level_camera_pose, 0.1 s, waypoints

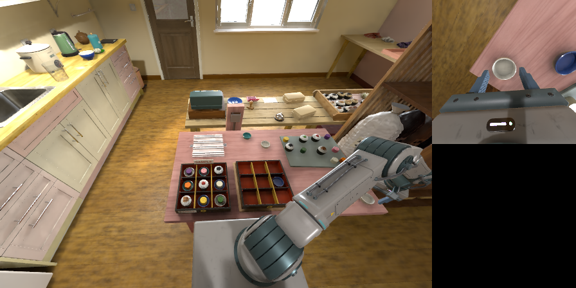R 760 728 304, 0 100 0, -74 0 68, 67. Base. Camera 1570, 0 75 66, 100 0 0
R690682326500600500426500568067 B500500500

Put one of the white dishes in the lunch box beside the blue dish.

R690686326500600500426500568067
